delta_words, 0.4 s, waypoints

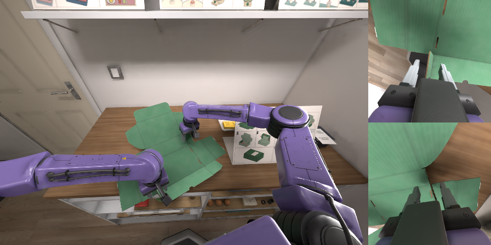R 23 542 458, -5 99 9, 88 0 48, 52. L -107 543 177, 0 100 0, 88 0 47, 52. Base. Head -18 43. Camera 608, 0 68 73, 100 0 0

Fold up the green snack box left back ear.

R right 1 near 1 tipaway 0 close 40 L near 1 tipaway 0 close 40 B500500500
